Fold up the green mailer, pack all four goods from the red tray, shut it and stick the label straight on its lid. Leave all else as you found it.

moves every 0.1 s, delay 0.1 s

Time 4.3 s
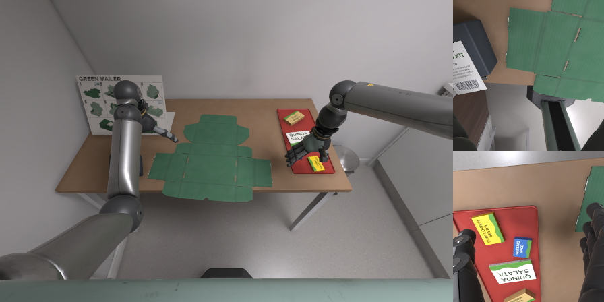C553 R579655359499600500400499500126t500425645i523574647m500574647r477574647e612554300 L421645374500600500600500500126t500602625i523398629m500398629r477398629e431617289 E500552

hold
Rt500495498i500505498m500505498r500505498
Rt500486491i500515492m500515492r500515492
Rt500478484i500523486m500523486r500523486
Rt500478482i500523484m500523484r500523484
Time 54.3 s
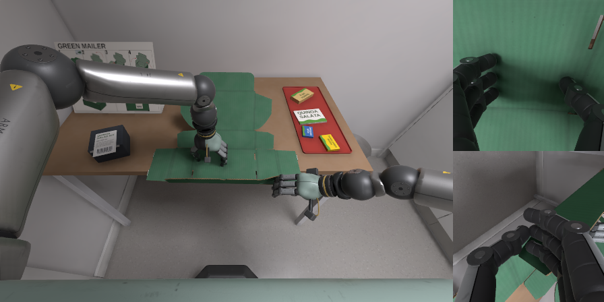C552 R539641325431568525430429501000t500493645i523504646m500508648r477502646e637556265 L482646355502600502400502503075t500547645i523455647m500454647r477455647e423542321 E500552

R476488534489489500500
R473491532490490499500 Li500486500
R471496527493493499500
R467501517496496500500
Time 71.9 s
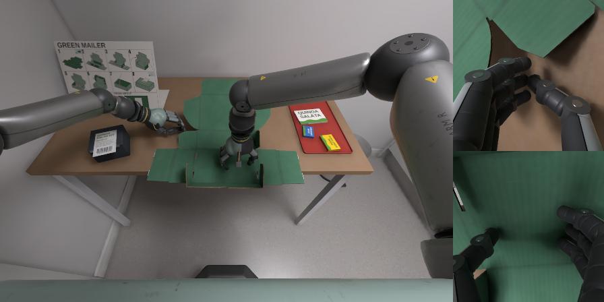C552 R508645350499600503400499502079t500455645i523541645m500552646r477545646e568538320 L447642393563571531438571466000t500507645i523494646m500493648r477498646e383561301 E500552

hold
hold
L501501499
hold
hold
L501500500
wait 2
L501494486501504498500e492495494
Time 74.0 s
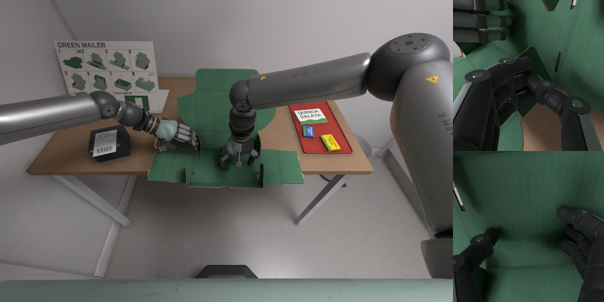C552 R508645350499600503400499502079t500455645i523540645m500552647r477545646e569538320 L470635362574567505433574502000t500507645i523494646m500493648r477499645e379555299 E500552

L526524512
L514517509
hold
hold
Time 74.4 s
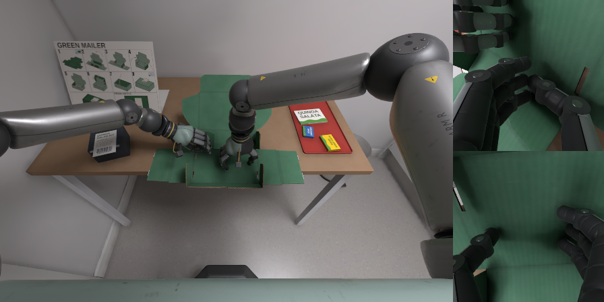C552 R508645349499600503400499502079t500455645i523541645m500552647r477545646e568538320 L478643365574567505433574502000t500507645i523494646m500493648r477498645e386560304 E500552

Lm500504499r500501501
hold
Lr500501500
L500500501
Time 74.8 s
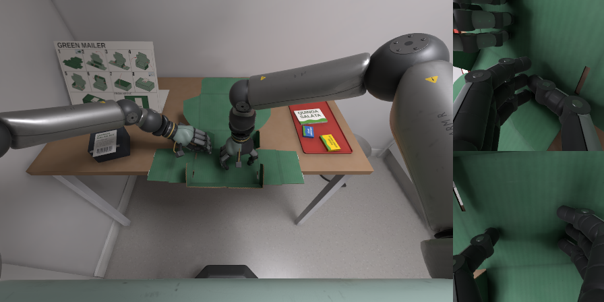C552 R508645350499600503400499502079t500455645i523541645m500552647r477545646e568538320 L478643365574567506433574502000t500507645i523494646m500493648r477498646e385560304 E500552

Lm500504498
hold
hold
L492489494
L483480490
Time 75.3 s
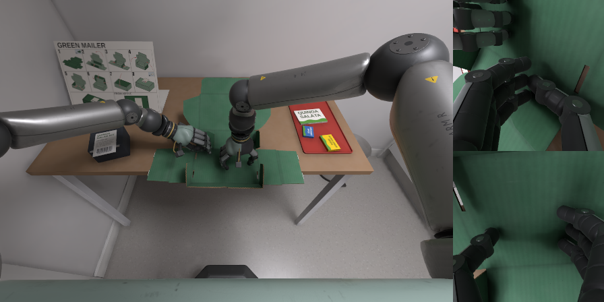C552 R508645349499600503400499502079t500455645i523541645m500552647r477545646e568538320 L477642364574567505433574502000t500507645i523494646m500493648r477498646e384559303 E500552

L475479492m500502499r500499500
L472485497
L470489503
L469493505
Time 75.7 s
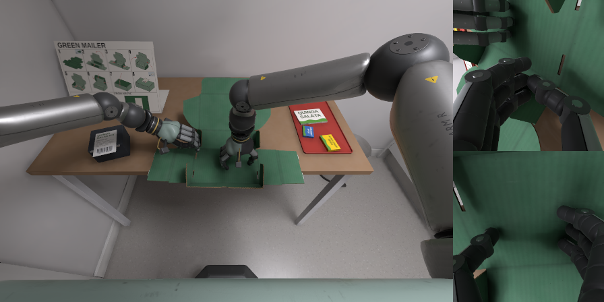C552 R508645350499600503400499502079t500455645i523541645m500552647r477545646e568538320 L465634363574567506433574502000t500507645i523494646m500492648r477498646e376554296 E500552

L468496508e495493494
L468497507e495492497
L473486498500500504500
L478474488500500508500
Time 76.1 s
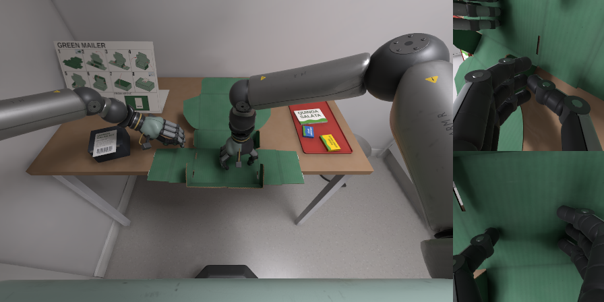C552 R508645349499600503400499502079t500455645i523541645m500552646r477545646e568538320 L451631364573568506431573502000t500507645i523494646m500492648r477498646e373550293 E500552

L482464482500500509500
L485464480500500509500
L491477487500500506500
hold
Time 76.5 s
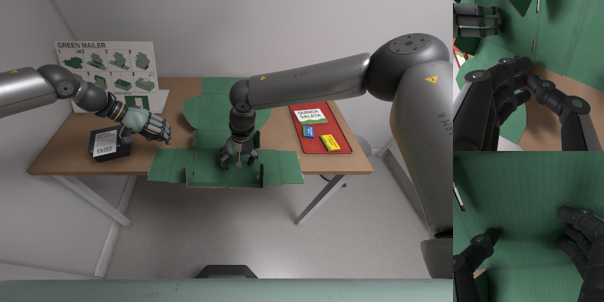C552 R508645350499600503400499502079t500455645i523541645m500552647r477545646e568538321 L444618358564576507424564502000t500507645i523494646m500492648r477497646e367542285 E500552

L501501500499501501500
hold
hold
hold
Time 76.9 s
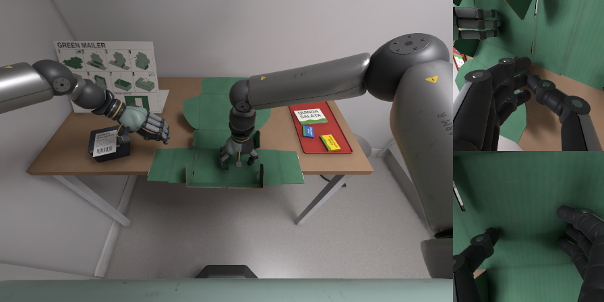C552 R508645350499600503400499502079t500455645i523541645m500552647r477545646e568538320 L444618357564577506423564502000t500507645i523494646m500492648r477497646e368542286 E500552

Lm500503499
L502499500
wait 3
L502499500497498498500t500498499i500499500r500499500
L503499501493497497500t500500499m500501499r500498500
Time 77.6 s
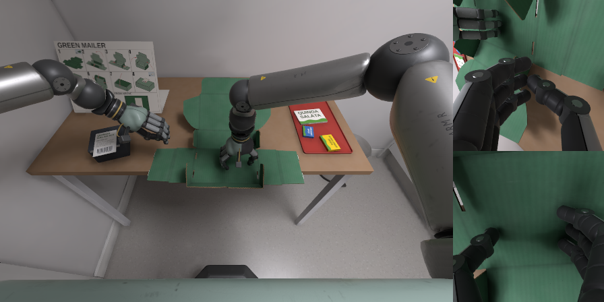C552 R508645350499600503400499502079t500455645i523541645m500552647r477545646e568538320 L444618357564576505423564502000t500507645i523494646m500492648r477497646e368542286 E500552

L503500501492496497500t500506500i500496500m500496499r500493500
L503500501492496496500t500504500i500499500m500498499r500495500
L503500500492496496500t500506501i500496501m500496500r500494501
L503499501492497496500t500503500i500498501m500498500
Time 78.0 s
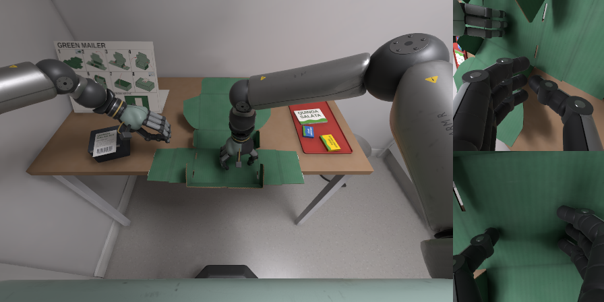C552 R508645350499600503400499502079t500455645i523541645m500552647r477545646e568538320 L445618358568573500427568490003t500511645i523492646m500490647r477492646e369543288 E500552

L503499501492497496500t500505500i500494500m500495500r500494500
L503499500492496496500t500502500i500498500m500498500r500498500
L503500500492496497500t500504500i500495500m500496500r500495500
L503499501492497497500t500502500i500498500m500499500r500498500
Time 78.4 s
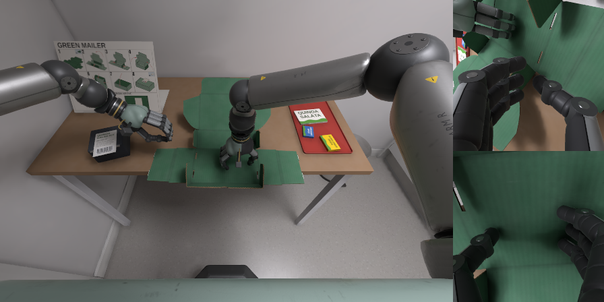C552 R508645350499600503400499502079t500455645i523541645m500552647r477545646e568538320 L446617358573569496432570477010t500515645i523488646m500487647r477488646e371545290 E500552

L503499501492497496500t500505500i500495500m500496500r500495500
L503500500492496496500t500502500i500498500m500499500r500498500
L503500500492496496500t500504500i500496500m500496500r500495500
L503499500493496496500t500502500i500498500m500498500r500498500
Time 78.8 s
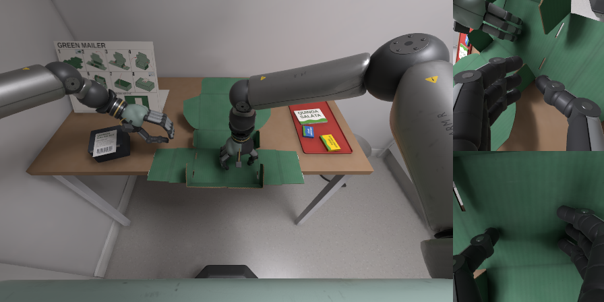C552 R508645350499600503400499502079t500455645i523541645m500552647r477545646e568538320 L447617358576564491438570466016t500518645i523484647m500484647r477484646e372547291 E500552

L503500501492496496500t500505500i500495500m500495500r500495500
L503499501492497496500t500502500i500498500m500498500r500499500
L503500500492497496500t500504500i500496500m500496500r500496500
L503500500492496496500t500502500i500499500m500498500r500498500
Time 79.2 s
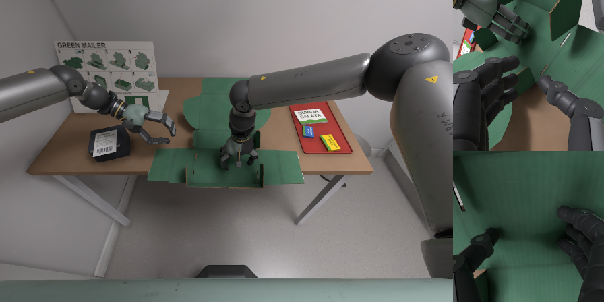C552 R508645350499600503400499502079t500455645i523541645m500552647r477545646e568538320 L448617358581558488444569454024t500522645i523480647m500480647r477480646e373550292 E500552

L503499500493496497500t500505500i500496500m500495500r500495500
L503499501492496497500t500502500i500499500m500499500r500499500
L503499501492497496500t500504500i500496500m500496500r500496500
L504500500492497496500t500501500i500498500m500499500r500499500
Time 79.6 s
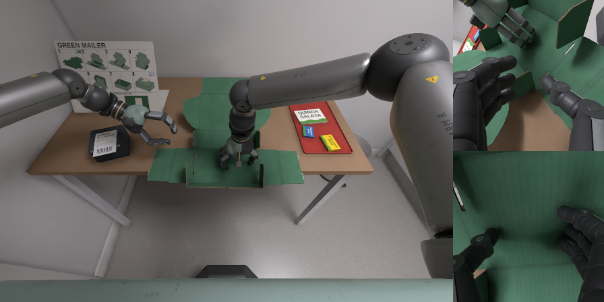C552 R508645350499600503400499502079t500455645i523541645m500552647r477545646e568538320 L449616358584552487450565443031t500525645i523477647m500477647r477477647e373552293 E500552

L503499500492496496500t500504500i500495500m500495500r500495500
L503500500492496496500t500501500i500498500m500499500r500499500
L503499500493496496500t500504500i500496500m500496500r500496500
L503500500492496496500t500502500i500499500m500499500r500499500
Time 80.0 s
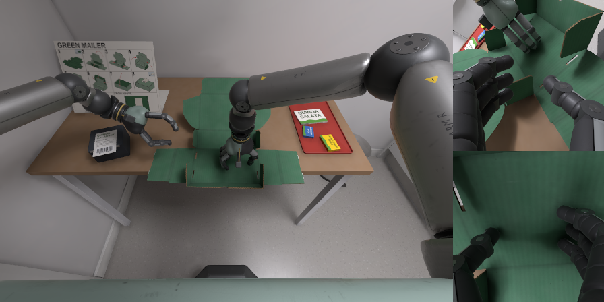C552 R508645350499600503400499502079t500455645i523541645m500552647r477545646e568538320 L450616358588545485458561433036t500528645i523473647m500474647r477474647e373556293 E500552

L503499500492497496500t500505500i500496500m500496500r500496500
L503500500493497497500t500507500i500493500m500493500r500493500
L502500500496498498500t500510500i500490500m500490500r500490500
L501500500498499499500t500511500i500489500m500489500r500489500
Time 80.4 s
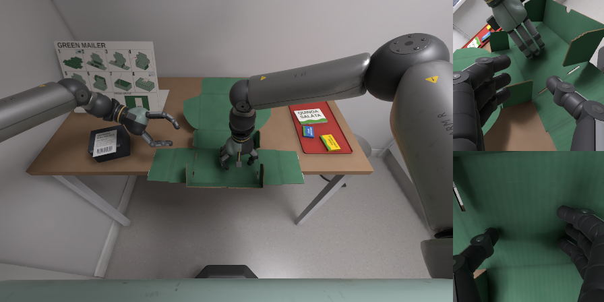C552 R508645350499600503400499502079t500455645i523541645m500552647r477545646e568538320 L451616358591539485464555425047t500533645i523468647m500468647r477468647e374559293 E500552

Lt500512500i500489500m500488500r500488500
Lt500513500i500488500m500488500r500488500
Lt500513500i500488500m500488500r500488500
Lt500513500i500488500m500489500r500489500
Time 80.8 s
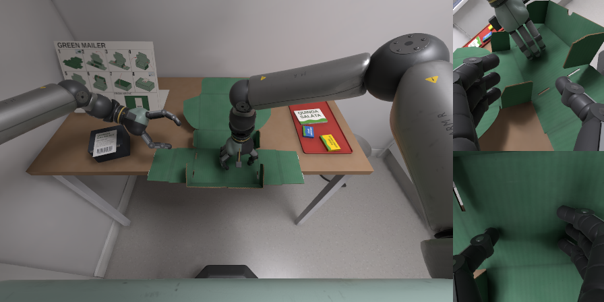C552 R508645350499600503400499502079t500455645i523541645m500552647r477545646e568538320 L451616358591538485465555424074t500546645i523454647m500454647r477454647e374559293 E500552

Lt500501500i500499500m500500499r500500499
L502500500497499499500t500501500i500500499m500500499r500499500
L503500500494497497500t500501500i500500499m500499500r500499500e500505499
L503500500492496496500t500506500i500494500m500493500r500494500
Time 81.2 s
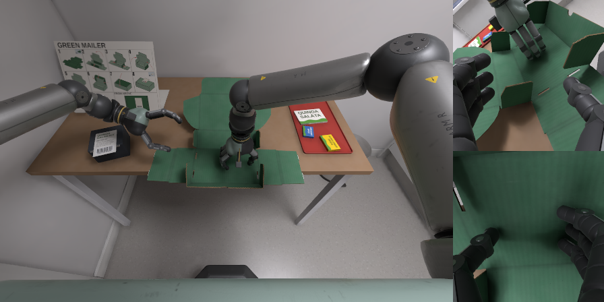C552 R508645350499600503400499502079t500455645i523541645m500552647r477545646e568538320 L451616358592537485466553422084t500552645i523449647m500450647r477449647e374560293 E500552

L503500500492496496500t500502500i500499500m500499500r500499500
L503499500492496496500t500503500i500497500m500497500r500497500
L503499500492497496500i500499500m500499500r500499500
L503500500492497496500t500505500i500495500m500495500r500496500
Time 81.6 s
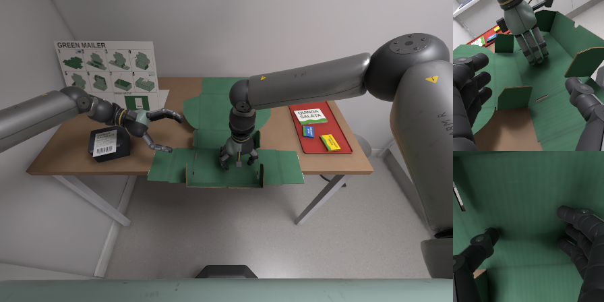C552 R508645350499600503400499502079t500455645i523541645m500552647r477545646e568538320 L452615358595530487474545415092t500555645i523446647m500446647r477446647e373564291 E500552

L504500500492496496500t500502500i500499500m500499500r500499500
L503500500492496496500t500504500i500497500m500497500r500496500
L503499500492497496500t500501500i500499500m500499500r500499500
L504499500492497496500t500505500i500496500m500496500r500496500
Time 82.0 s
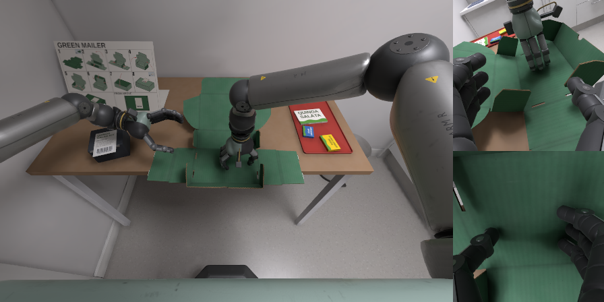C552 R508645350499600503400499502079t500455645i523541645m500552647r477545646e568538320 L453615358597522488481536408098t500559646i523443647m500443647r477443647e373568290 E500552

L504499500493496496500t500502500i500499500m500499500r500499500
L503500500493496496500t500504500i500496500m500496500r500496500
L503500500492496496500t500501500i500499500m500499500r500499500
L503499500492496497500t500504500i500495500m500495500r500496500
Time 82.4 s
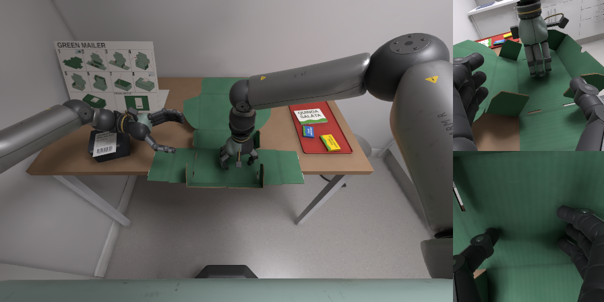C552 R508645350499600503400499502079t500455645i523541645m500552647r477545646e568538320 L454615358598515492488526404104t500562646i523440647m500440647r477440647e373573287 E500552

L503499499492496497500t500501500i500498500m500499500r500499500
L503499500492496496500t500504500i500496500m500496500r500496500
L504500500492497496500t500502500i500499500m500499500r500498500
L508501500493497496500t500505500i500496500m500496500r500495500
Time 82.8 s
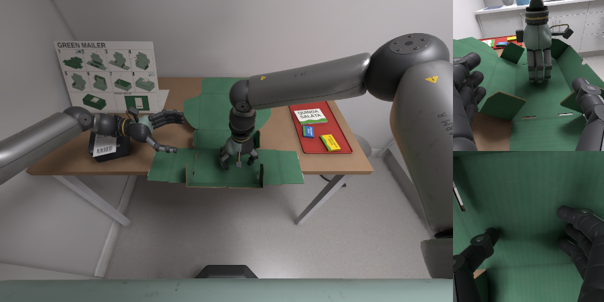C552 R508645350499600503400499502079t500455645i523541645m500552647r477545646e568538320 L455614358599509496494514401111t500565646i523436647m500437647r477437647e372578284 E500552

L513502501494497497500t500507500i500493500m500493500r500493500
L522504502496498498500t500509500i500491500m500490500r500491500
L530506503498499499500t500510498i500490498m500490498r500490498
L534508503498500500500t500511496i500490496m500490496r500490496
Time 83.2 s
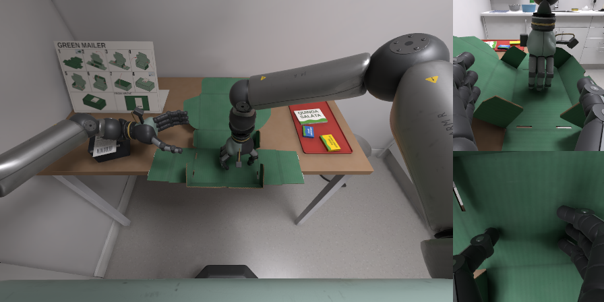C552 R508645350499600503400499502079t500455645i523541645m500552647r477545646e569538320 L462616359600505498498507400126t500573645i523428647m500427647r477427647e375584285 E500552

L532510502496500500500t500502500i500499500m500499500r500499500e513510510
L520514500491500500500t500503499i500498499m500498499r500498499
L508517498486500500500t500504497i500496497m500496497r500496497
L502512498490499501500t500508494i500492494m500492494r500492494
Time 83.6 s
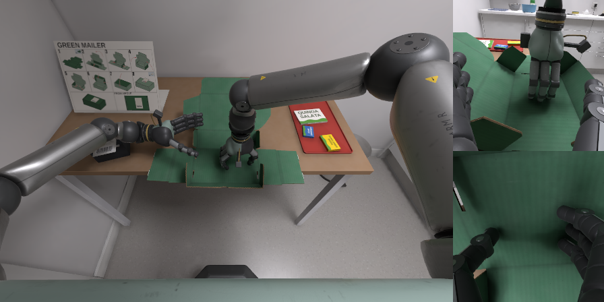C552 R508645350499600503400499502079t500455645i523541645m500552647r477545646e568538320 L473621359600505497497497400126t500579644i523423645m500422645r477422645e380588288 E500552

L501507498t500511492i500489493m500490493r500489492
Lt500512491i500488492m500489492r500488491
Lt500513490i500488492m500488492r500486490
Lt500511491i500490493m500489493r500487490
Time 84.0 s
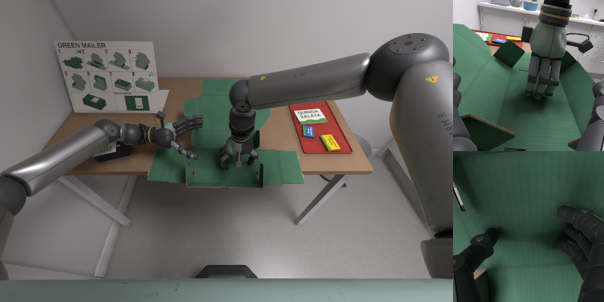C552 R508645350499600503400499502079t500455645i523541645m500552647r477545646e568538320 L473622360600506498498493400126t500590636i523410637m500411637r477407634e380588288 E500552

L501503498497500499500i500493496r500490492
L501503495r500491493
L501503488498501499500
L500504480499501499500r500495495
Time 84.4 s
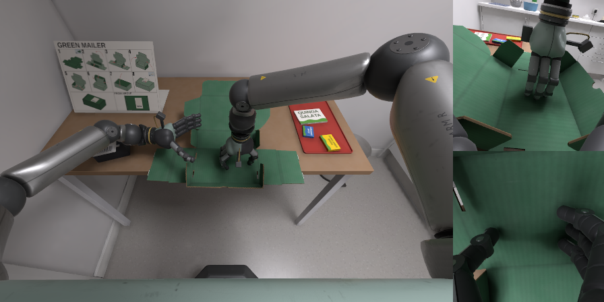C552 R508645350499600503400499502079t500455645i523541645m500552647r477545646e568538320 L473622359600505498498493400126t500598629i523402631m500402632r477399629e379588286 E500552

L500504476i500501500
L501502477500500499500r500498497
L502503477501500500500r500497497
L502504477500500500500r500497496
